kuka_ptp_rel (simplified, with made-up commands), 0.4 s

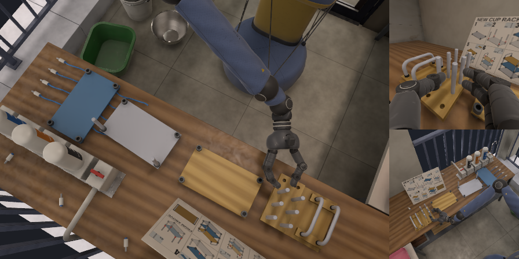R joints 100 5 -125 98 -2 -54 -147, 900 303 106, 82 50 -27, 52 -86 0, 36, tips 0 -30 176, 15 29 178, -15 29 178. Torso joints 533. Base. Camera 1143 88 1112, -25 -14 -96, -48 88 0

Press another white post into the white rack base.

PTP_REL {A1 -0.56, A2 -1.07, A3 0.28, A4 -3.01, A5 -0.34, A6 1.80, A7 0.18}
GRIP(23.7)
SET_thumb({thumb_x 0.0, thumb_y 6.4, thumb_z -0.1})
SET_index({index_x 0.0, index_y -6.0, index_z 0.0})
SET_middle({middle_x 0.0, middle_y -6.0, middle_z 0.0})
